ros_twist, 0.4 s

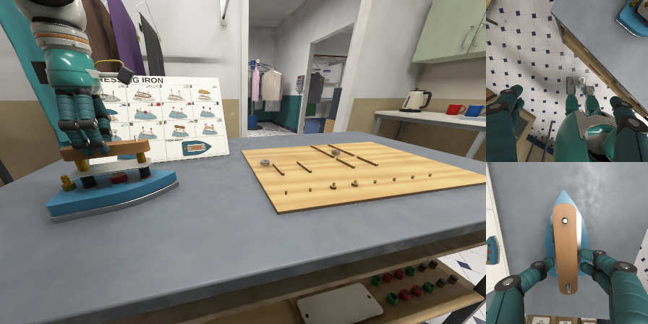R 565 -139 123, -2 0 -100, -87 50 2, 38, tips 0 -28 146, 12 27 147, -12 27 147. L 338 155 307, 0 0 -100, 0 -100 0, 126, tips 0 75 145, 12 -74 147, -12 -74 147. Base. Head -52 23. Camera 165 -73 210, 57 -72 -39, -78 -62 0

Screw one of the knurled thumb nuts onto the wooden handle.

right_twist: {linear: {x: -0.048, y: -0.089, z: 0.086}, angular: {x: 0.01, y: -0.02, z: -0.18}}
right_gripper: {position: 0.036}
right_thumb: {thumb_x: 0.000, thumb_y: 0.000, thumb_z: 0.000}
right_index: {index_x: 0.000, index_y: 0.000, index_z: 0.000}
right_middle: {middle_x: 0.000, middle_y: 0.000, middle_z: 0.000}
left_twist: {linear: {x: 0.000, y: 0.000, z: 0.000}, angular: {x: 0.00, y: 0.00, z: 0.00}}
left_gripper: {position: 0.126}
left_thumb: {thumb_x: 0.000, thumb_y: 0.000, thumb_z: 0.000}
left_index: {index_x: 0.000, index_y: 0.000, index_z: 0.000}
left_middle: {middle_x: 0.000, middle_y: 0.000, middle_z: 0.000}
cmd_vel: {linear: {x: 0.000, y: 0.000}, angular: {z: 0.000}}
head: {pan: 0.00, tilt: 0.00}
